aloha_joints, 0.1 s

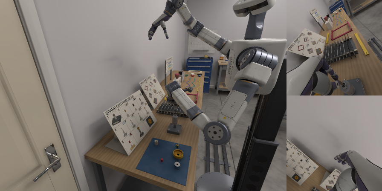R joints 122 12 -77 74 -98 100 -119, 564 3 648, 0 0 -100, 100 0 0, 96, tips 15 -12 123, 21 106 124, 4 106 125, -13 107 122, -28 104 102. L joints 21 28 -29 115 64 -83 -27, 428 72 184, -7 -9 -99, -27 96 -7, 0, tips 15 -36 124, 16 -52 126, 6 -44 63, -10 -42 56, -22 -41 51. Torso joints 900. Camera 293 946 630, 37 -85 -37, -93 -37 -5
[0.372, 0.489, -0.503, 2.009, 1.112, -1.451, -0.480, 0.00, 0.015, -0.036, 0.124, 0.016, -0.052, 0.126, 0.006, -0.044, 0.063, -0.010, -0.042, 0.056, -0.022, -0.041, 0.051, 2.121, 0.212, -1.341, 1.295, -1.719, 1.745, -2.082, 1.00, 0.015, -0.012, 0.123, 0.021, 0.106, 0.124, 0.004, 0.106, 0.125, -0.013, 0.107, 0.122, -0.028, 0.104, 0.102, 0.900]

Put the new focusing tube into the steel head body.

[0.363, 0.489, -0.508, 2.000, 1.106, -1.437, -0.491, 0.01, 0.017, -0.047, 0.120, 0.018, -0.041, 0.122, 0.006, -0.044, 0.063, -0.010, -0.043, 0.056, -0.021, -0.040, 0.052, 2.121, 0.213, -1.341, 1.296, -1.719, 1.745, -2.082, 1.00, 0.015, -0.012, 0.123, 0.021, 0.106, 0.124, 0.004, 0.106, 0.125, -0.013, 0.107, 0.122, -0.028, 0.104, 0.102, 0.900]
